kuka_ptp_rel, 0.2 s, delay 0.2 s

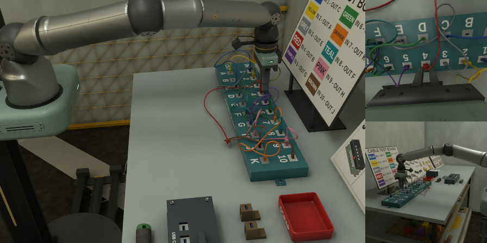R joints 22 74 60 55 -59 75 -155, 735 17 62, 2 1 -100, 0 100 1, 14. Torso joints 565. Camera 432 -1041 656, 3 83 -55, 100 -7 -5

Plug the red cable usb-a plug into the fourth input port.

PTP_REL {A1 0.06, A2 0.21, A3 -0.31, A4 0.47, A5 -0.33, A6 -0.88, A7 0.39}
GRIP(4.4)
